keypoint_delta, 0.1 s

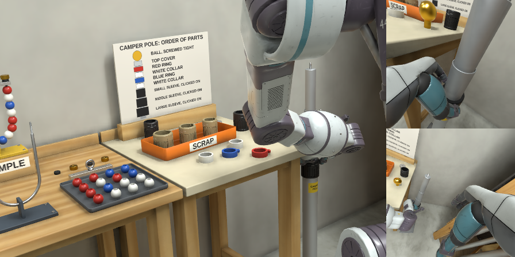R 626 200 1493, 0 100 0, -18 0 98, 119, tips 21 -14 152, 30 130 154, 6 130 155. L 396 667 1704, 11 71 69, 99 -2 -15, 39, tips 22 -17 153, 21 -97 155, 9 -56 78. Camera 1367, -2 29 96, 100 7 0

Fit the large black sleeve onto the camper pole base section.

R500501500500500500500500500t500500500i500500500 L500501501485500503513499499t501492499i501508499m500500500
